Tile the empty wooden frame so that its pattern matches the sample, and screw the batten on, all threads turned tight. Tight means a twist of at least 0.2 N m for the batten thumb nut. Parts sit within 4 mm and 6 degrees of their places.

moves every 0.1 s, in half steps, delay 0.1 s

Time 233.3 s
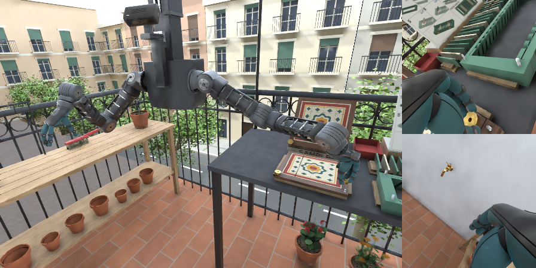C522 R341582461500600500454500411096t515488623i521606624m504606625r487607622e349593550 L631619411500600500410500457019t516470624i524436625m506436625r490458556e573576485

L499502497
L498510483
L497518471
L497518476
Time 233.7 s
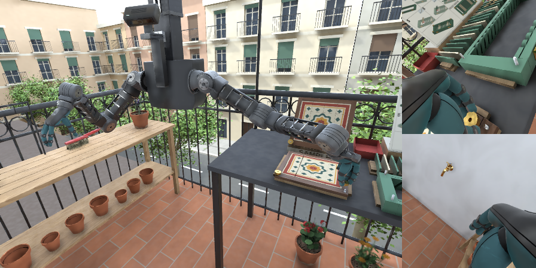C522 R341582461500600500454500411096t515488623i521606624m504606625r487607622e349593551 L630622408500600500410500457019t516470624i524436625m506436625r490458556e571575481

L499512490500504500500
L500508500500524500500
L502506501500546500500
L501508503500568500500
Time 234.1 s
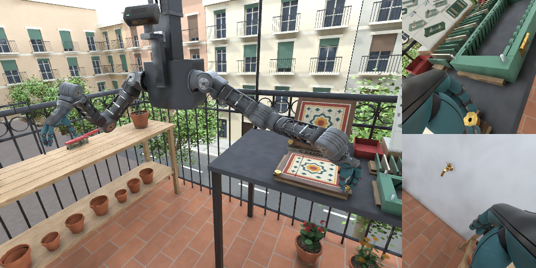C522 R341582461500600500454500411096t515488623i521606624m504606625r487607622e349593551 L630623407500600500404500472019t516470624i524436625m506436625r490458556e572576485

L499508502500574500500
L501504503500552500500
hold
hold
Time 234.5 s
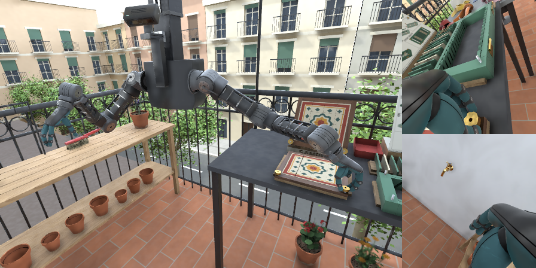C522 R341582461500600500454500411096t515488623i521606624m504606625r487607622e349593551 L630624407500600500400500507018t517470624i524436625m506437625r490458556e575580495

Lt498481493i498509497r500499500
hold
hold
L500502500500524500500t499483495i499508498m500508497e508500523
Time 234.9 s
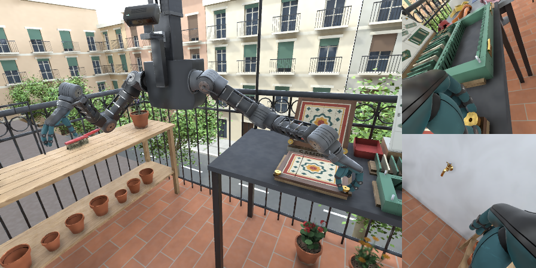C522 R341582461500600500454500411096t515488623i521606624m504606625r487607622e349593551 L630624407500600500400500507019t516470624i523436625m506437625r490457556e575580495

L500506500500552500500t499484495i499507498
L502508501500578500500t499485495m500507497
L500508500501594503500t499485496
L499508502501598503500t500485496i499505499m500506498
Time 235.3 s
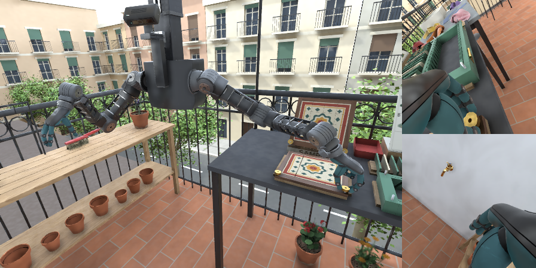C522 R341582461500600500454500411096t515488623i521606624m504606625r487607622e349593550 L630625407499600500415499553019t515471624i523437624m507437625r490457556e578580505

L501506503500596500500t500486496i499504499e517484532
L501506503500592500500
L501506503499590502500
L499506502499588502500
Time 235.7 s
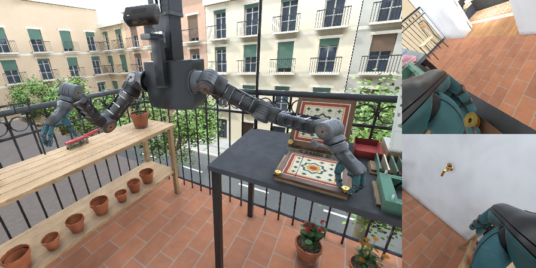C522 R341582461500600500454500411096t515488623i521606624m504606625r487607622e349594550 L631625407500600501466499594019t515471624i523437625m507437625r490457556e581576508

L499506502499588502500e508470452
L500506500499582502500
L500506500499552502500
L500504500500520500500
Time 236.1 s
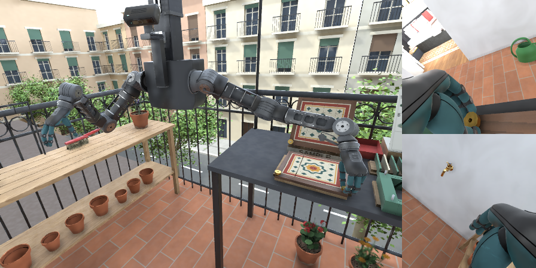C522 R341582461500600500454500411096t515488623i521606624m504606625r487607622e349594550 L631625407499600500517501598019t516471624i523437625m507438625r490457556e581570499

hold
L499506502m500504499
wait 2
L497504501t499490498i500503499m500503499
L496502503502494501500t500497500i500501500m500501500
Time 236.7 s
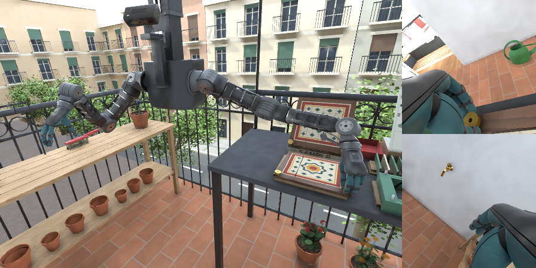C522 R341582461500600500454500411096t515488623i521606624m504606625r487607622e349593550 L631625407500600500519500598019t516471624i523436625m507437625r490457556e581570498

L496502503502464501500t500501500i500499500m500499500
L497502505502430501500t500503500i500497500m500497500e483554552
L497502505500412500500t500505500i500494500m500494500e462578541
L498502504498406499500i500493500m500493499r500502505e459570521
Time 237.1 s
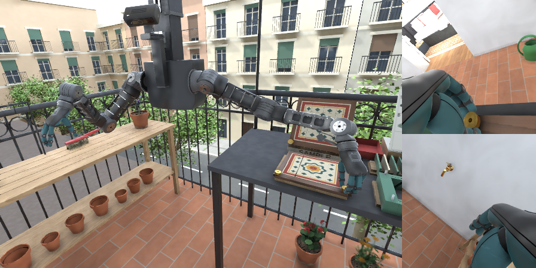C522 R342582461500600500454500411096t515488623i521606624m504606625r487607622e349594550 L630625408499600501487499599025t516474624i524434625m507433626r490457556e578579506

L498500499501404498500m499495499r500501505
L501498498501400498500i500499501r500501505
L500498496501394498500m500500501r500501505
L498502495500388500500i500501500m500501501r500501505
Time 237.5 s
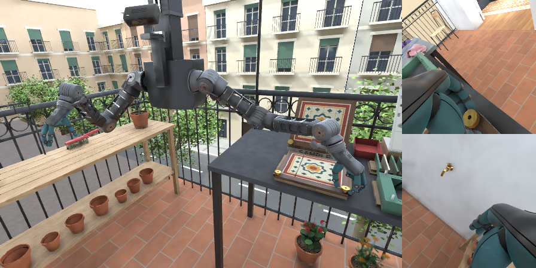C522 R341582461500600500454500411096t515488623i521606624m504606625r487607622e349593550 L630625408499600500427499568035t515477624i524428626m506427625r490459562e573586504

L498502495501382498500
R500500500 L502500496501378498500m500501500
L504498497501378498500e478460386
L504498500503398499500t500490500i500509500m500510500e490440401
